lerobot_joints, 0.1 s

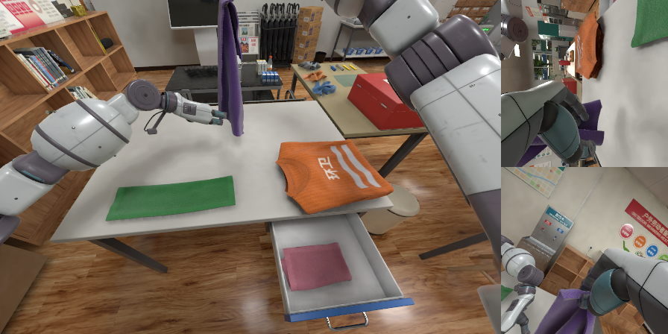R joints 122 23 -55 60 120 -76 -45, 870 6 1316, 4 47 -88, 8 88 47, 0, tips 22 49 153, 29 68 155, 6 64 154. L joints 88 46 -55 100 93 -47 -91, 831 88 971, 74 -28 -62, 35 94 -1, 42, tips 22 -27 153, 30 -89 155, 6 -89 154. Torso joints 402. Base. Head -6 49. Camera 226 -8 1350, 66 -6 -75, -10 -100 0
{"right_j1.pos": 121.9, "right_j2.pos": 23.4, "right_j3.pos": -55.2, "right_j4.pos": 59.8, "right_j5.pos": 120.3, "right_j6.pos": -75.6, "right_j7.pos": -45.0, "right_grip.pos": 0, "right_thumb_x.pos": 22.3, "right_thumb_y.pos": 49.4, "right_thumb_z.pos": 153.3, "right_index_x.pos": 29.2, "right_index_y.pos": 67.9, "right_index_z.pos": 154.7, "right_middle_x.pos": 5.6, "right_middle_y.pos": 63.9, "right_middle_z.pos": 154.1, "left_j1.pos": 87.8, "left_j2.pos": 45.9, "left_j3.pos": -54.9, "left_j4.pos": 100.0, "left_j5.pos": 93.4, "left_j6.pos": -46.9, "left_j7.pos": -90.8, "left_grip.pos": 35, "left_thumb_x.pos": 21.7, "left_thumb_y.pos": -26.7, "left_thumb_z.pos": 152.8, "left_index_x.pos": 29.8, "left_index_y.pos": -88.9, "left_index_z.pos": 154.7, "left_middle_x.pos": 5.9, "left_middle_y.pos": -88.9, "left_middle_z.pos": 154.4, "t1.pos": 401.8, "forward.pos": 0.0, "left.pos": 0.0, "turn_left.pos": 0.0, "pan.pos": -5.6, "tilt.pos": 48.8}

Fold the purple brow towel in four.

{"right_j1.pos": 121.9, "right_j2.pos": 23.4, "right_j3.pos": -55.1, "right_j4.pos": 59.8, "right_j5.pos": 120.4, "right_j6.pos": -75.7, "right_j7.pos": -45.1, "right_grip.pos": 0, "right_thumb_x.pos": 24.9, "right_thumb_y.pos": 77.4, "right_thumb_z.pos": 141.5, "right_index_x.pos": 28.8, "right_index_y.pos": 50.3, "right_index_z.pos": 147.3, "right_middle_x.pos": 6.5, "right_middle_y.pos": 55.5, "right_middle_z.pos": 149.6, "left_j1.pos": 88.0, "left_j2.pos": 44.4, "left_j3.pos": -55.2, "left_j4.pos": 97.8, "left_j5.pos": 93.3, "left_j6.pos": -46.6, "left_j7.pos": -92.0, "left_grip.pos": 35, "left_thumb_x.pos": 21.8, "left_thumb_y.pos": -26.3, "left_thumb_z.pos": 152.9, "left_index_x.pos": 29.8, "left_index_y.pos": -89.0, "left_index_z.pos": 154.3, "left_middle_x.pos": 5.9, "left_middle_y.pos": -88.5, "left_middle_z.pos": 154.0, "t1.pos": 401.6, "forward.pos": -0.1, "left.pos": 0.0, "turn_left.pos": 0.0, "pan.pos": -5.7, "tilt.pos": 48.8}
